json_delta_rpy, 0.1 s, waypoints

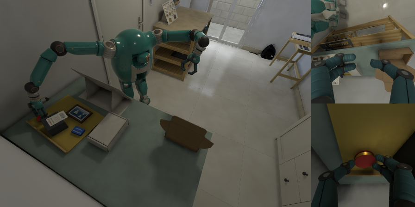R 147 -852 887, 16 -27 -95, 87 50 0, 42, tips 0 -27 145, 12 35 146, -12 29 146. L 509 160 1138, 1 -42 -91, 98 19 -7, 30, tips 0 24 129, 12 -23 131, -12 -23 131. Base. Camera 1087 -575 1794, -51 42 -75, 57 82 7

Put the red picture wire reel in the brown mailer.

{"right": {"position": {"x": -8.2, "y": 5.7, "z": 40.0}, "rotation": {"roll": 0.3, "pitch": 0.3, "yaw": 0.0}, "grip": 0.22, "thumb": {"thumb_x": 0.0, "thumb_y": 10.0, "thumb_z": -2.0}, "index": {"index_x": 0.0, "index_y": -6.0, "index_z": 0.0}, "middle": {"middle_x": 0.0, "middle_y": -9.0, "middle_z": -1.0}}, "left": {"position": {"x": 0.0, "y": 0.6, "z": -0.2}, "rotation": {"roll": 0.0, "pitch": -0.1, "yaw": -0.3}, "thumb": {"thumb_x": 0.0, "thumb_y": 0.1, "thumb_z": 0.0}, "index": {"index_x": 0.0, "index_y": -0.1, "index_z": -0.1}, "middle": {"middle_x": 0.0, "middle_y": -0.3, "middle_z": 0.1}}, "base": {"forward": 0.0, "left": 0.1, "turn_left": 0.0}}
